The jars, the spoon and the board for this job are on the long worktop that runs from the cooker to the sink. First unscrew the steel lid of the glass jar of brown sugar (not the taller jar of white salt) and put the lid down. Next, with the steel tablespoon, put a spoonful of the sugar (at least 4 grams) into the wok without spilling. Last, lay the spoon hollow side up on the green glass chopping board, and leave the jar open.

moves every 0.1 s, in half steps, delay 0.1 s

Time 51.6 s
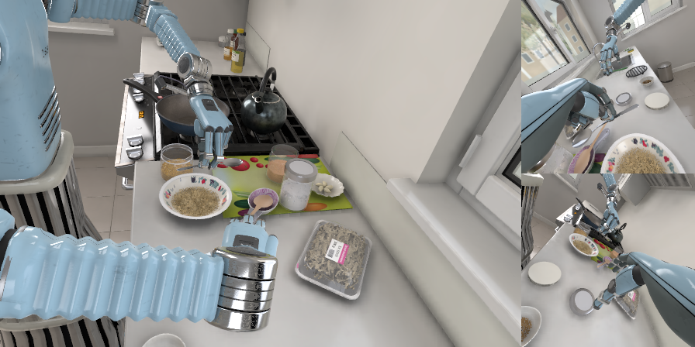C536 R507619342500600500510500599104t522555631i526674619m506676624r487672618l472656603e437554293 L490617430486596476435510575000t517413624i525404627m507404626r490435558l478437551e423557521

L575472594488460511500
L575470594487460509500e482486513
L574470592487460509500
L570472587488462511500
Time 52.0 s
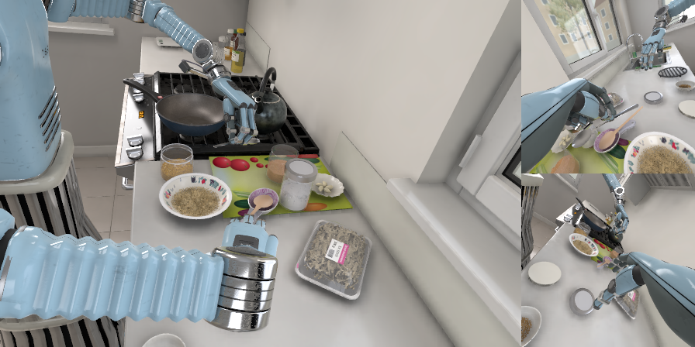C536 R507619342500600500510500599104t522555631i526674619m506676624r487672618l472656603e437554293 L507610449488592462415510551000t517413624i525404627m507404626r490435558l478437551e418555524

L566476581487462509500
L562480572482460505500
L553490556474458501500
L545498540472458498500
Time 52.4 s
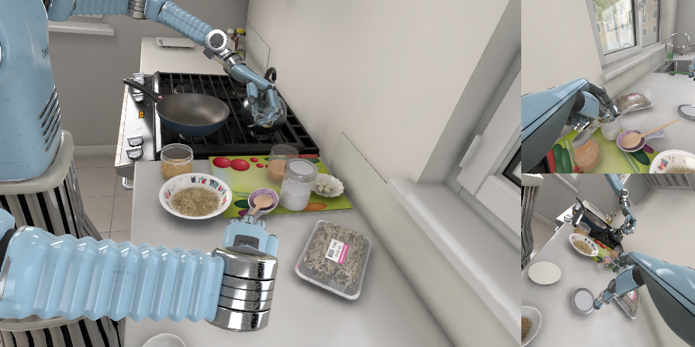C536 R507619342500600500510500599104t522555631i526674619m506676624r487672618l472656603e437554293 L519606463495586449404510526000t517413624i525404627m507404626r490435558l478437551e418555524

L538504527469460494500
L534506518468460493500
L534510513467458494500
L535508515465458492500e530490484
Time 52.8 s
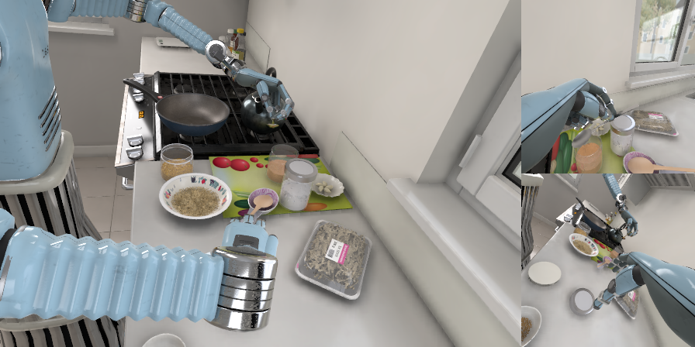C536 R507619342500600500510500599104t522555631i526674619m506676624r487672618l472656603e437554293 L530606469519568429402515488000t517413624i525404627m507404626r490435558l478437551e421553523

L533510516465458492500e523516484
L532514514464458493500e525524480
L534508513464458493500
L532512512467460494500
